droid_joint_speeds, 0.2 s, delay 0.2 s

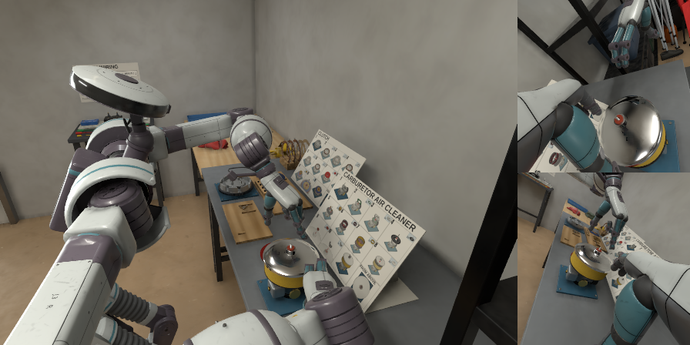R joints 127 110 -96 117 -47 65 116, 448 -493 180, 11 23 -97, 45 86 25, 119, tips 21 -39 134, 30 155 135, 6 155 137. L joints 121 17 -83 125 62 -73 52, 506 -218 221, 10 0 -100, -53 85 -5, 75, tips 22 8 153, 22 -119 156, 9 -54 93. Torso joints 420. Base. Camera 166 -925 774, 31 85 -43, 94 -35 -1

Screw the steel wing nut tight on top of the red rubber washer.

[0.00, 0.00, -0.01, 0.00, 0.00, -0.01, 0.00, 0.00, 0.000, 0.000, 0.000, 0.000, 0.000, 0.000, 0.000, 0.000, 0.000, -0.09, 0.60, 0.11, 0.21, 0.49, 0.30, -0.73, 0.49, 0.000, -0.017, 0.000, 0.000, 0.026, 0.001, 0.000, 0.000, 0.000, 0.004, 0.000, 0.000, 0.00]
